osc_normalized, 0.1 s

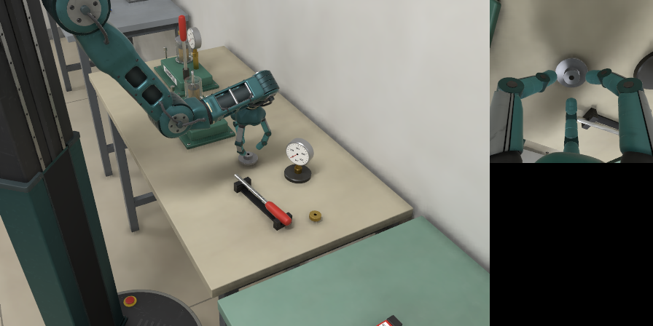R 327 353 58, 0 0 -100, 74 -67 0, 47, tips 0 -32 153, 28 16 152, -28 16 153. Base. Camera 607 -807 896, -19 77 -60, 97 24 0

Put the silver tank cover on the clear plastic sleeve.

[0.004, 0.003, -0.026, 0.000, 0.000, 0.000, 0.35, 0.000, 0.000, 0.000, 0.000, 0.000, 0.000, 0.000, 0.000, 0.000, 0.000, 0.000, 0.000]
